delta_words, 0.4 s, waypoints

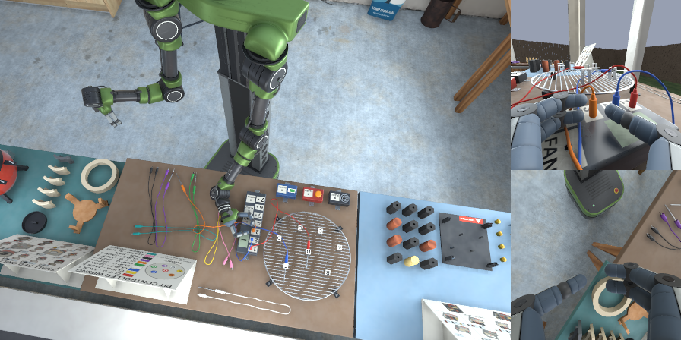R -693 1372 884, 21 97 -14, 48 -23 -85, 23, tips 0 -20 130, 12 20 131, -12 19 130. L -25 1480 362, 85 -1 -53, -53 5 -85, 23, tips 0 20 130, 12 -19 131, -12 -22 130. Base. Camera 2389, 0 91 41, 100 0 0

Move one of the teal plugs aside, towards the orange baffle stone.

R away 1 open 1t500500500i500500500m500500500 L left 92 up 34 away 20 tipnear 1 tipleft 20 close 1t500500500i500500500m500502500 B500500500
